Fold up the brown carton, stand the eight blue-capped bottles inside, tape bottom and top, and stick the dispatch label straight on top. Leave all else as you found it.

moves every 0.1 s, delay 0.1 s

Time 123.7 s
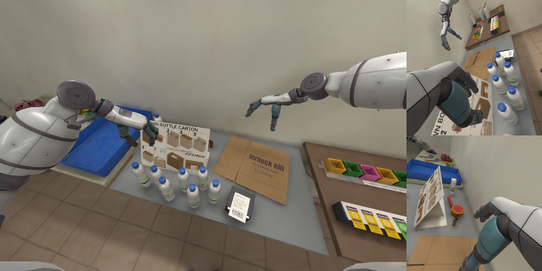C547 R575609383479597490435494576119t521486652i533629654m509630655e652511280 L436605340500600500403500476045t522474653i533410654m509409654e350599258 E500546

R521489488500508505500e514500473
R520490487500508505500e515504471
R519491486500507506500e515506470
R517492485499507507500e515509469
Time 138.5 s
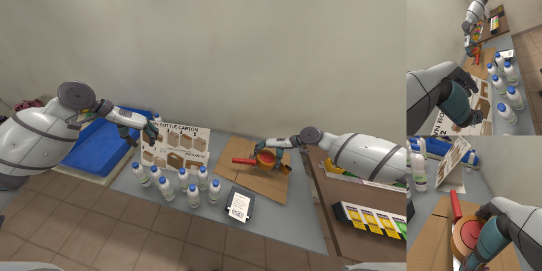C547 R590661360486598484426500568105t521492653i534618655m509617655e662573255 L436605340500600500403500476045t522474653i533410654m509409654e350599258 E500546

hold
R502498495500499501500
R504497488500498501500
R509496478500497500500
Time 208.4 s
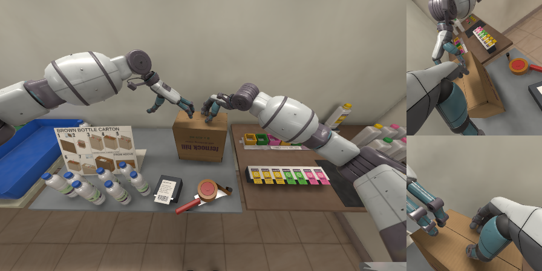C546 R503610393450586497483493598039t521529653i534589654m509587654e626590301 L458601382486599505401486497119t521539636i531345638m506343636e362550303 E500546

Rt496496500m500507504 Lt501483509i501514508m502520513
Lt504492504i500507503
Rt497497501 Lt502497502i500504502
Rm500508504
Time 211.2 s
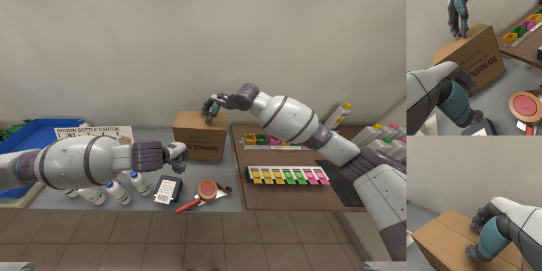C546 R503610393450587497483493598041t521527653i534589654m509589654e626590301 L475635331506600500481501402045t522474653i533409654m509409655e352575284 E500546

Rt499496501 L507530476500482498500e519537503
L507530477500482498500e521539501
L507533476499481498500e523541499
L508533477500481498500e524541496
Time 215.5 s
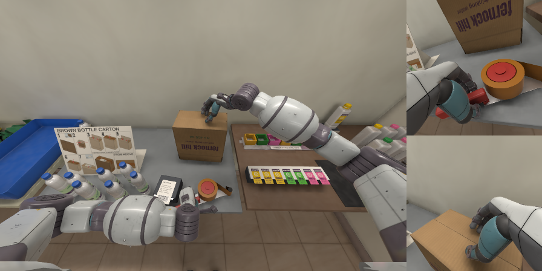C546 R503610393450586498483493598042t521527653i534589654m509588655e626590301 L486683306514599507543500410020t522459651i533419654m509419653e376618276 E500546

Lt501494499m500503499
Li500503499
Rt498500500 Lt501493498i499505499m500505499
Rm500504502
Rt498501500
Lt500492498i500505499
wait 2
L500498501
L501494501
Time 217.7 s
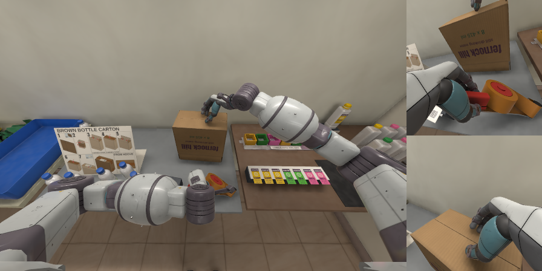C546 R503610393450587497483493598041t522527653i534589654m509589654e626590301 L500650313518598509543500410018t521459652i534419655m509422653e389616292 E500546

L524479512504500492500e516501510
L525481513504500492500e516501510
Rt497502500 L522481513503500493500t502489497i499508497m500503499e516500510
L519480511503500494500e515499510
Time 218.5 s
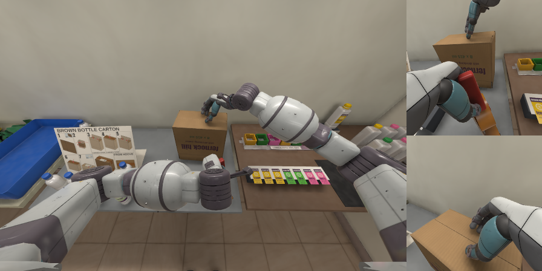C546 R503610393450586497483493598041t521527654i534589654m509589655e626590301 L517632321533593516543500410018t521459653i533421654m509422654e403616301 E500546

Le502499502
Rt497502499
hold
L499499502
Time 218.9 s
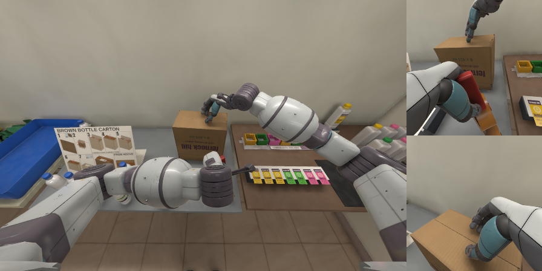C546 R503610393450586497483493598041t521528654i534589654m509589655e626590301 L518630322533593516543500410018t521459653i533421654m509422654e404615302 E500546

hold
hold
Rm499502501
L499499502
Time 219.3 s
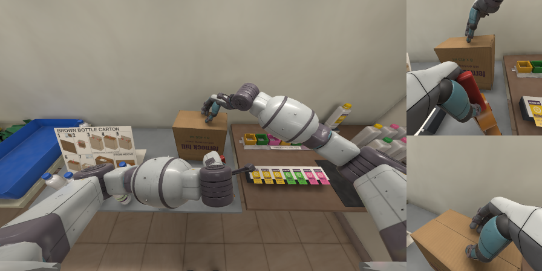C546 R503610393450587498483493598041t521528653i534589654m509589655e626590301 L518629322533593516543500410018t521459653i533421654m509422654e404615302 E500546

hold
hold
hold
Lt504481494i499511497m499506498
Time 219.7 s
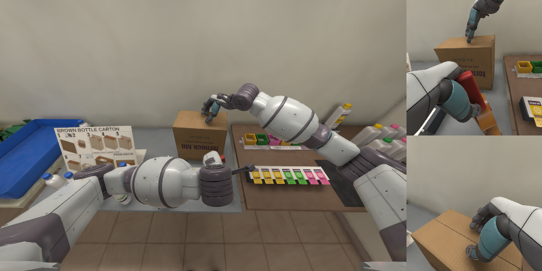C546 R503610393450586497483493598041t521528653i534589654m509589654e626590301 L518629322533593516543500410018t521459653i533421654m509422654e404615302 E500546

Rm499501502 L500499501t505471489i498516495m499511496
Rt498502500 L500495502
L501491503m499511496e502494507
Rm500501503 L502484504t505472489i498516495e503475522
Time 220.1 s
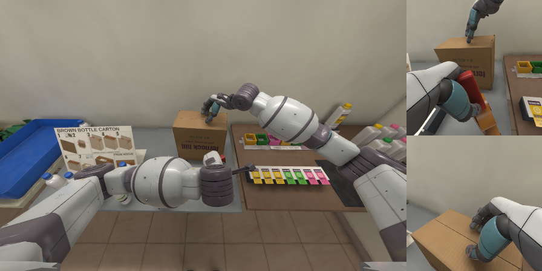C546 R503610393450586497483493598041t521528653i534589654m509589654e626590301 L518628322533593516543500410016t522458652i534421654m509422654e404615303 E500546

L503479505e503457535
Rm500500503 L503480506e502458531
L502486504e502471520
L500493502e501486510
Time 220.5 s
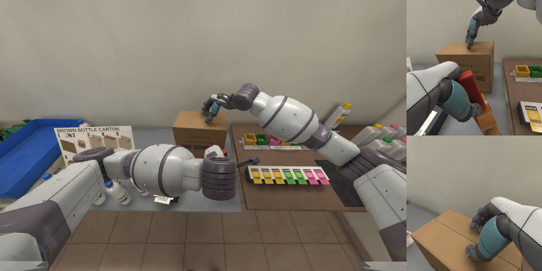C546 R503610393450586497483493598040t521528653i534589654m509588655e626590301 L519621323533593516543500410016t522458652i534421654m509422654e406601314 E500546

Rt498501499 Le500496504
L499499502
Rm499502502
hold
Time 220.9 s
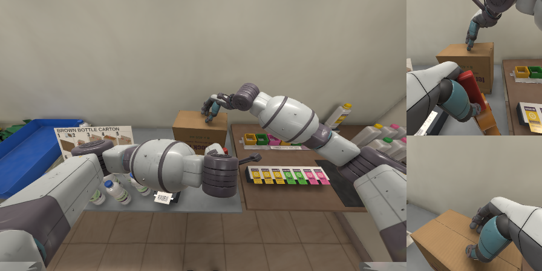C546 R503610393450586498483493598040t521528653i534589654m509588655e626590301 L519619323533593516543500410016t522458652i534421654m509422654e406598316 E500546

Rt498501500
L498498503500501500500
Rm499502501 L496495506499502502500
L492491511496504505500e491480507
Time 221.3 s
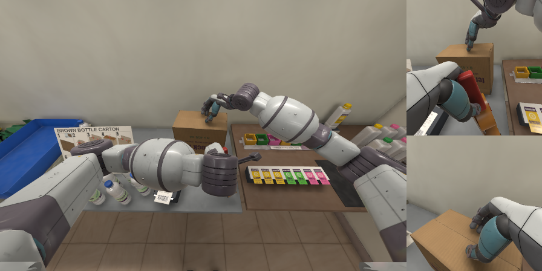C546 R503610393450586498483493598040t521528653i534589654m509588655e626590301 L519619324533593515542500409016t522458652i534421654m509422654e406597316 E500546

L488487516494507507500e485462513
Rt499501501 L484482520493509509500t506472489i497517495e480446516
L482479521491511511500e479435516
L481477523490511512500e480428514
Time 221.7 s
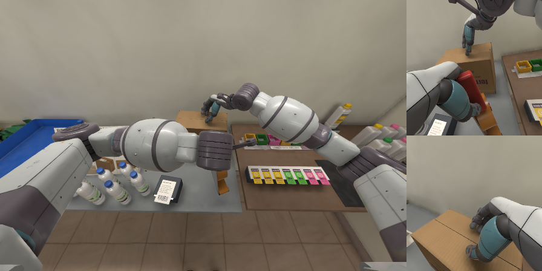C546 R503610393450586497482493598040t521528653i534589654m509588654e626590301 L513613330523597504532496405016t522458652i534421655m509422654e400583321 E500546

L481478523490511512500e482427510
Rm500502502 L481478523491511512500e486439505
L480478523491511512500e490456501
L481478523490511512500e493470499
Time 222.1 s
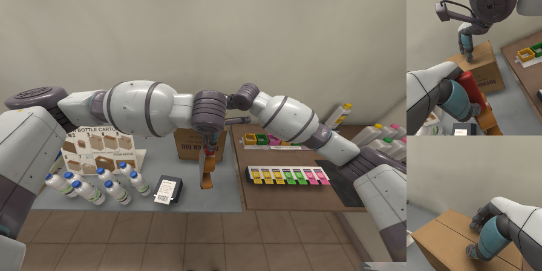C546 R503610393450586497482493598040t521528654i534589654m509589654e626590301 L505604338504599488517487402016t522458652i533421655m509422654e393554325 E500546

Rt500500499 L481478524490512511500e494476498
L482477525490512508500e492478497
Rm499502503 L482478525490513506500
Rt499500500 L481477526489514504500
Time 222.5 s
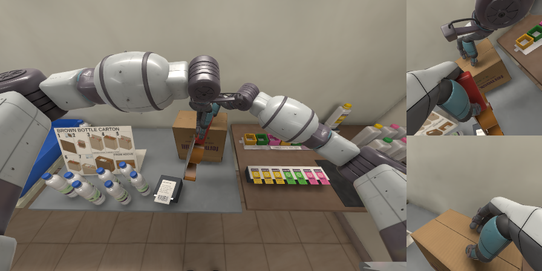C546 R503610393450586497482493598040t521528653i534589654m509588654e626590300 L496594347487596474502474403016t522458652i533421655m509422654e389543324 E500546

L481477527488514502500
L481477527488514501500
L482477526488515501500
L483476526488515501500
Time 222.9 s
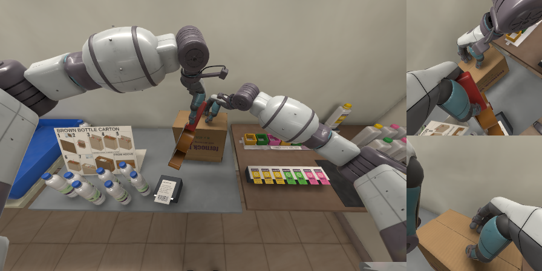C546 R503610393450587497483493598040t521528653i534589654m509588655e626590300 L488584357477590462483458411016t522458653i533421655m509422654e386538322 E500546

L483477526489514501500
L484477525490514500500
L485477524491515497500
L486477524493515494500e499494499
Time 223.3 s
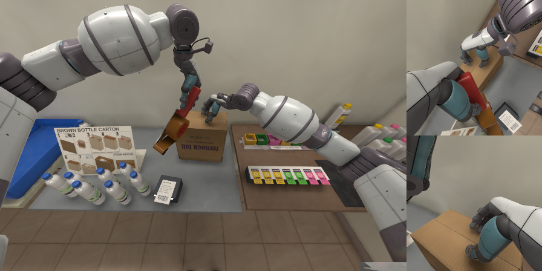C546 R503610393450587497483493598040t521528653i534589654m509588655e626590301 L480574366469583454464445424016t522458653i533422655m509422654e386535323 E500546

L487477524495514491500e497496498
Rt500500501m499503502 L488477523496514489500e498499498
L488478523497514489500e500501500
L489477523497514489500e502500501
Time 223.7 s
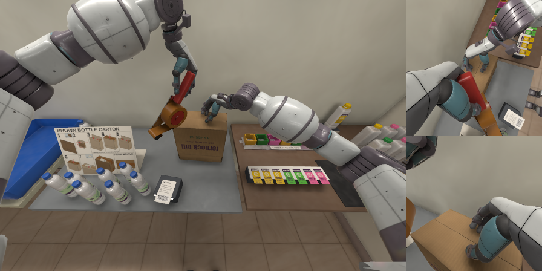C546 R503610393450587497482493598040t521528653i534589654m509588655e626590301 L475564376471585455441448439016t522458653i533422655m509422654e386534322 E500546

L489479523496514489500e506500504
L489478524496514489500e508499504
L488481525497514488500e510500505
L487486525498513488500e509502505
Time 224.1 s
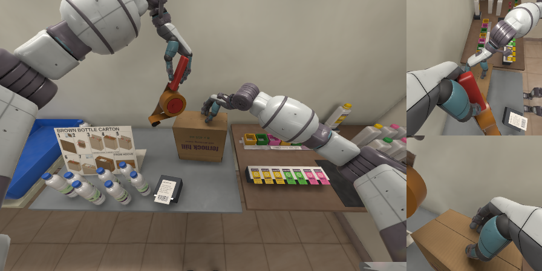C546 R503610393450587497482493598040t521528654i534589654m509588654e626590301 L470554385477587457421458455016t522458653i533422655m509422654e388534323 E500546

Rt500499499 L487491526499513488500t507471488i498517494e509504505
L489496526501512487500e509506505
L492497527503511486500e509507504
Rt499499500 L496499526505510486500e509508504
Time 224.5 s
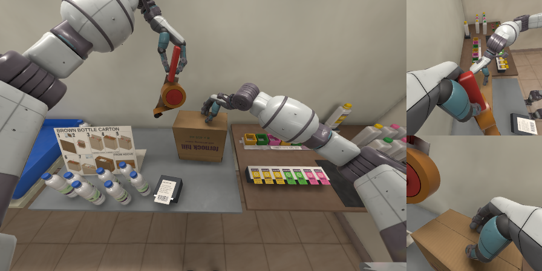C546 R503610393450587497482493598040t522528653i534589654m509588654e626590300 L466550396488591461407475471016t522458652i534422655m509422654e391536325 E500546

L501501525506509486500e510509504
Rt500501500m500500501 L506500524507508486500e511508505
Rt500505500i499498500m500498500 L510499524508508485500e513508506
Rt500507499i499496499m500496499 L513502523507507486500e515510507
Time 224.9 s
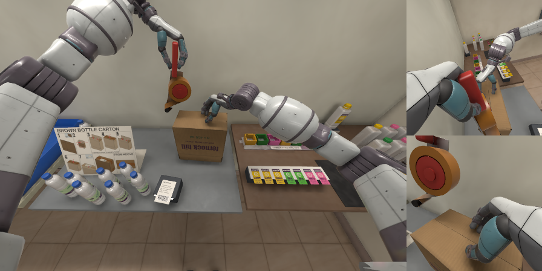C546 R503610393450587497482493598040t522528653i534589654m509588654e626590301 L467550406504596471402499483016t522458652i534421655m509422654e396539328 E500546

Rt500507499 L514501522507506487500e516508507
Rt499504499i500498500m499498500 L513500518506505489500i497517494m500510497e515505506
Rt499501500i500500501m499499501 L509500512504504492500e511503504
Rt499499501i500501501m499500502 L505500507502503496500e508502501
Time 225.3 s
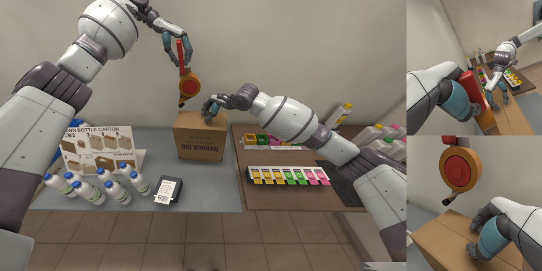C547 R503611393450586497482493598033t523533652i533585654m509586652e626590300 L474550414519596480402518492016t522458652i534421655m509422655e402543330 E500546

L501501503501501498500e502501501
Rt498498501i500501500m500501502
Rt498497500i500501500
Ri500501500
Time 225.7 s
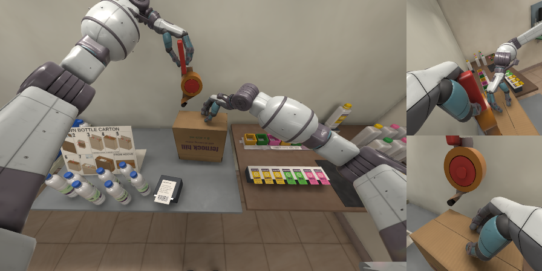C546 R503611393450586497482493598033t523533653i533586655m510586653e626590300 L475551416521596481402520494016t523458653i533421655m509423655e404543331 E500546

Rt498496500m499502502
Ri500501500
L500500501
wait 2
R500514500
R500515500
Rt498496501
hold
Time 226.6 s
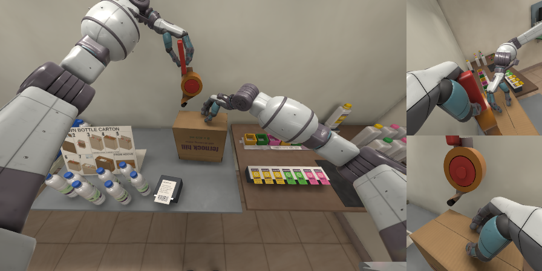C546 R503611393450586497482493598034t523532652i533587655m509586652e626590300 L475551415521596481402520494016t523458653i533421655m509423655e404543331 E500546

R499515500
hold
hold
L500501495500501497500
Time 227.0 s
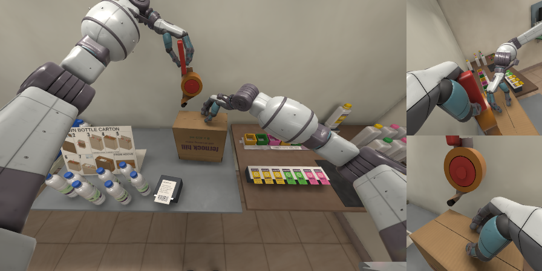C546 R503611393450586497482493598034t523532653i533587655m509585652e626590300 L475551415521596481402520494016t523458653i533421655m509423655e404543331 E500546

L500503488500503494500
L498507478500505489500
L498509469500507486500
L496512466499507485500e471539481
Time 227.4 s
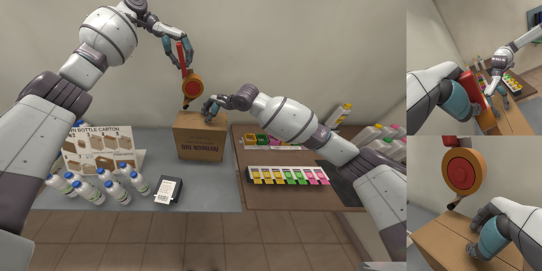C546 R502611393450586497482493598034t523532653i533587655m509585652e626590300 L475552410528594481404528498016t523458653i533421655m509423655e398550329 E500546

L495512468499507485500e475536481
R500515500 L492513478499505488500e482529484
L489514488499504492500e488521488
L486515497499502495500e492514491
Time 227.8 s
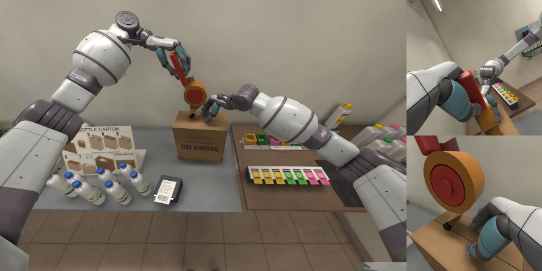C546 R503611393450586497482493598034t523532653i533587655m509585652e626590300 L474557396543587478411546507016t523459653i533421655m509423655e388565321 E500546

L484517502e494510493
L483515504e494505495
L483517504499500501500t504471488m499509496
L483520504499500502500
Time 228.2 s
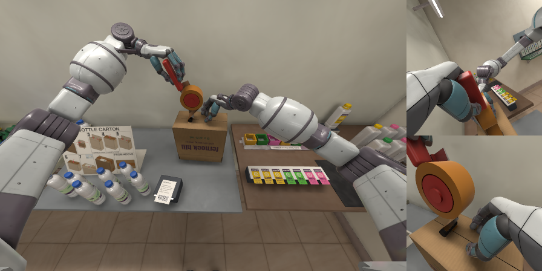C546 R503611393450586497482493598034t523532653i533587655m509585652e626590301 L467562395547585477414550508016t523458652i533421655m509423655e384569318 E500546

L482520505500500503500
L478515506t505469488i498515495m499507498
L475510506t505470488
L473509506
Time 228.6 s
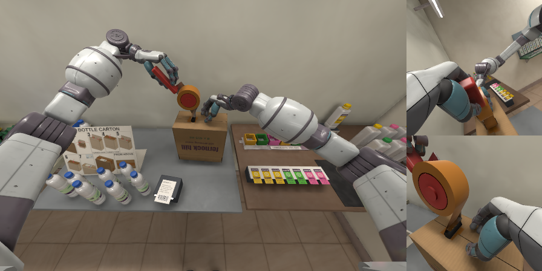C546 R502611393449586497482493598034t523532653i533587655m510585652e626590301 L459567396547585477414550508016t522459653i533422654m509423653e382570316 E500546

L474507506
L480506505e494490499
L487506504e495490499
L493506504e497493500
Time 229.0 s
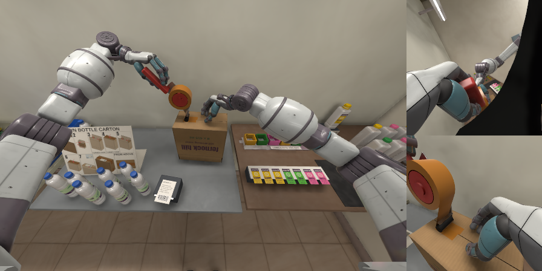C546 R503611393450586497482493598034t523532653i533587655m510585652e626590301 L449567397549584477415552508016t522459653i533422654m509422653e380570314 E500546

hold
hold
hold
R500510501
R500505501
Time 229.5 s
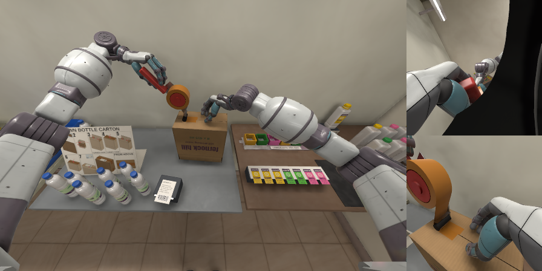C546 R502611393450586497482493598034t523532653i533587655m510585652e626590301 L447567397549584477415551508016t522459653i533422654m509422653e379569314 E500546

R500497502498500499500
R499489501499499498500
R498484499502496497500t500499500i500501500
R499486497506494494500
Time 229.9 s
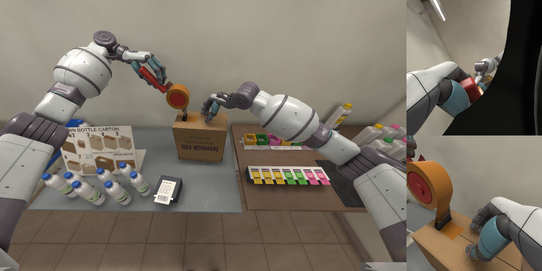C547 R502608392451587496482494598039t521529653i533587655m509588654e625589301 L447567397549584477415551508016t522459653i533422654m509422653e379569313 E500546

R499493495508492492500
R498499494509490491500
R498502494510490490500
R498503493511490489500
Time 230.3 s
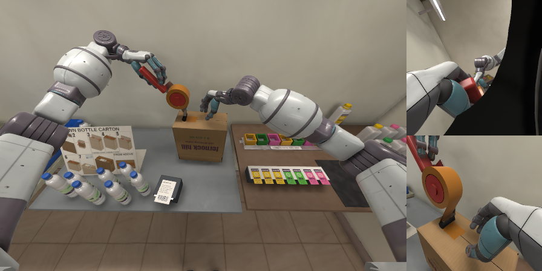C546 R502604391461592502469485594040t521528653i533588655m509588655e626585303 L447567397548585477414551508016t522459653i533422654m509422653e379569314 E500546

R498502493511489489500
R498502492511489490500
R499502492511489490500e505491500
R499502493510490490500
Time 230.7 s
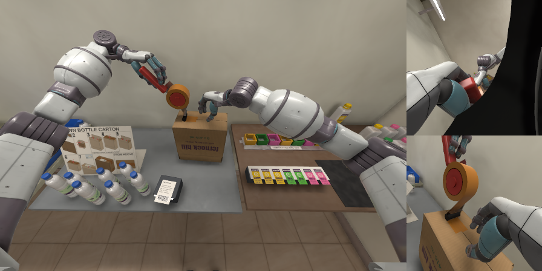C546 R502604388475596513452476584040t521528653i533588655m509588655e628582303 L447567397548584477414551508016t522459653i533422654m509422653e379568313 E500546

R498502493510490490500
R498503492511489490500
R498503492511489489500
R499503492510490489500
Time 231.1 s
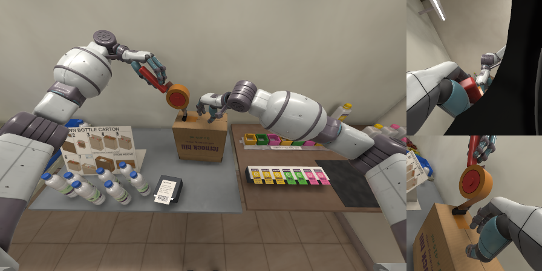C546 R502604384486596526435471571040t521528653i533588655m509588655e629579303 L447567397548584477414551508016t522459653i533422654m509422653e379568313 E500546

R498502492510490490500 L502505500
R499502493511489490500 L504502500
R499502493511489490500 L507496500
R499502492510490490500 L510491500500500504500t506469487m500508499
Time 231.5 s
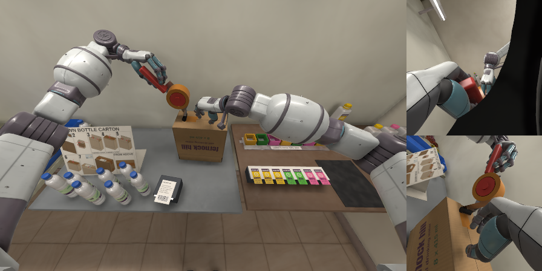C546 R502605381496591541421472555040t521528653i533588655m509588655e631577302 L447566397548585477414551508016t522459653i533422654m509422653e379568313 E500546

R499503491510490490500 L515484499
R499503491511489490500 L519480498500500504500
R500503491511489490500 L526474497501500506500t505471488m499510496
R500504492510490490500e504491499 L534470496501500508500e512477512
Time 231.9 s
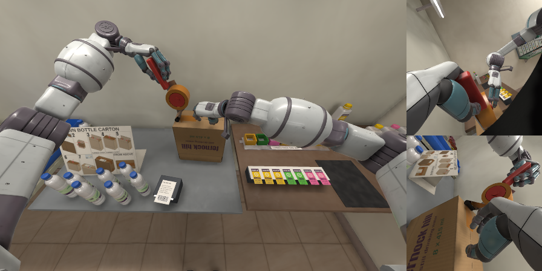C547 R502605378502583555410478537040t521528653i533588655m509588655e633575301 L453560396544587477412547508016t522457652i534420655m510421656e381565315 E500546

R501509493508492492500 L540473495501500509500e515476514
R500513495506494494500 L544479495501500509500e519480515
R500519497503497496500 L549488495501500509500e523485515
R500519499 L552493496501500509500e525486515
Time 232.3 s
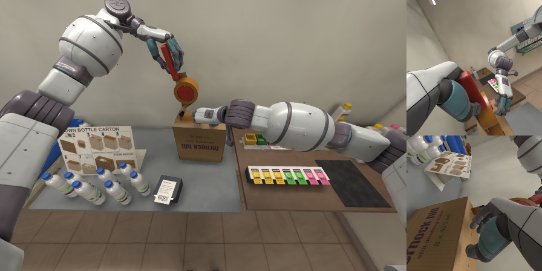C546 R502607376504575566404485523040t521528653i533588655m509588655e634573301 L469549395532592478406534509016t522457652i533420655m509421655e387556322 E500546

R500517500500499500500 L553496495501500509500e527486515
R500517499i501500500 L553499494501500509500e529487515
R500518500 L553500495501500508500e531487514
R500519501t505499501 L553501497501500507500e533487514
